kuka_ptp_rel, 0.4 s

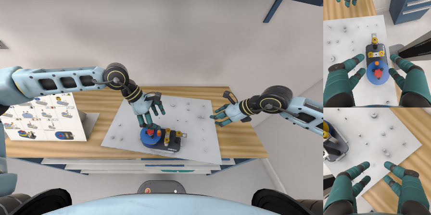R joints 90 90 -96 131 -93 59 -93, 417 -270 145, 31 30 -90, 68 -73 -1, 30, tips 19 -23 131, 19 23 131, -19 23 131, -19 -23 131. L joints 103 46 -101 120 -63 59 -129, 364 19 205, -14 -50 -85, -96 27 0, 54, tips 19 35 131, 19 -35 131, -19 -35 131, -19 35 131. Torso joints 748. Base. Head 0 52. Camera 129 -1 582, 62 0 -78, 0 -100 0

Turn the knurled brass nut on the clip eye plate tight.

END
